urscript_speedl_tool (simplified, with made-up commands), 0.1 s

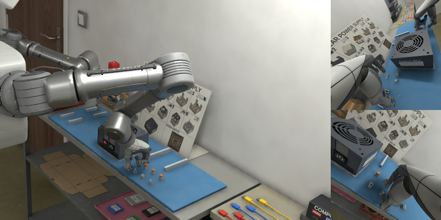R -32 885 1444, 0 100 0, 75 0 66, 8, tips 17 33 122, 18 68 124, 7 47 80, -10 43 71. L -172 814 1785, 0 100 0, -99 0 15, 54, tips 11 -3 134, 16 -99 135, 7 -47 80, -11 -44 71. Base. Camera 922, 4 41 91, 100 -9 0

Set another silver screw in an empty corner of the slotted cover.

right: speedl(in_tool([0.000, -0.001, 0.026, 0.00, 0.00, 0.00]), a=5)
right: rq_move(236)
right: set_thumb([0.000, 0.000, 0.000])
right: set_index([0.000, 0.000, 0.000])
right: set_middle([0.000, 0.000, 0.000])
right: set_ring([0.000, 0.000, 0.000])
left: speedl(in_tool([0.000, 0.000, 0.000, 0.00, 0.00, 0.00]), a=5)
left: rq_move(123)
left: set_thumb([0.000, 0.000, 0.000])
left: set_index([0.000, 0.000, 0.000])
left: set_middle([0.000, 0.000, 0.000])
left: set_ring([0.000, 0.000, 0.000])
set_base([0.000, 0.000, 0.00])
